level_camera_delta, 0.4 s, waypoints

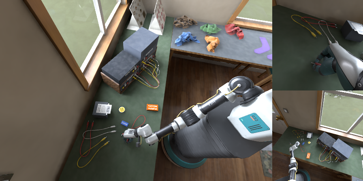R -35 1039 118, -12 93 -36, -95 0 32, 0, tips 15 36 124, 16 57 125, 7 45 63, -10 42 56, -22 41 51. Base. Camera 1054, 3 88 48, 100 -3 0

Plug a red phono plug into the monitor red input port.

R518502452500487500500t501513496i502487495m500500500r499500500l501500500 B500500500
